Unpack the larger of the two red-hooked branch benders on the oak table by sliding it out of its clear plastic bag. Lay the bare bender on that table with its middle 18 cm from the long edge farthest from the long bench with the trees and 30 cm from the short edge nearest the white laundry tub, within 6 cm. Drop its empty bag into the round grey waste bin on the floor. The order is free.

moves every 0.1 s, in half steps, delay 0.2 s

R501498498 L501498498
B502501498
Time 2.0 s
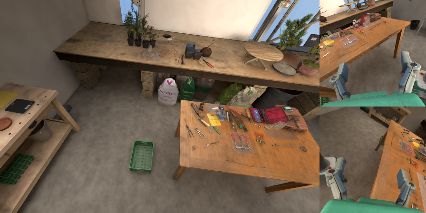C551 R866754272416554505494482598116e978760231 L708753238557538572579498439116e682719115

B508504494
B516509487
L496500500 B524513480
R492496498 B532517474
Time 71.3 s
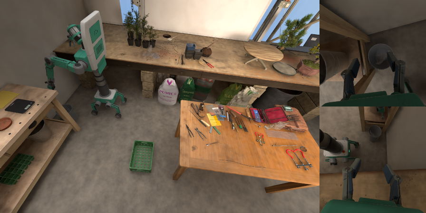C551 R196764732481585450406500535059e277715806 L131867596456589487512520597070e195744608

done
